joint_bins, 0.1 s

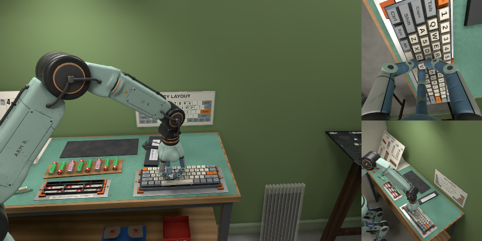R joints 44 30 92 10 50 -17, 365 -371 49, 0 0 -100, 84 -54 -1, 14, tips 0 -16 146, 12 7 146, -13 7 146. Torso joints 180. Base. Camera -372 -505 716, 86 11 -50, 14 -99 1

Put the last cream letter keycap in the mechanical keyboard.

128 128 128 128 128 128 23 128 126 129 128 129 129 128 129 129 128 128 128 128
